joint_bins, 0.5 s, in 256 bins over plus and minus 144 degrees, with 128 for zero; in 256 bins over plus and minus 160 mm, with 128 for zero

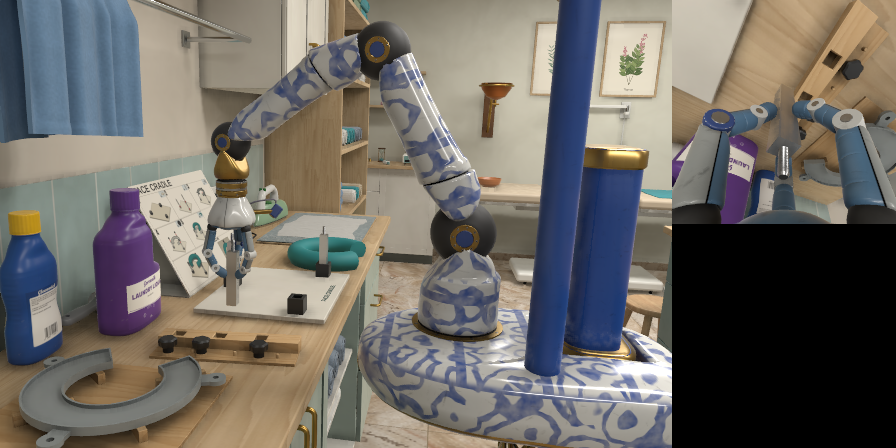R joints 0 21 -6 106 3 54 -100, 496 -36 141, 1 0 -100, -5 100 0, 19, tips 0 -17 145, 16 9 145, -15 8 145. Torso joints 591. Base. Camera 121 964 452, 16 -97 -20, -98 -17 2

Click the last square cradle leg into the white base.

138 122 125 138 129 124 115 8 128 128 128 128 128 128 128 128 128 128 128 128 128
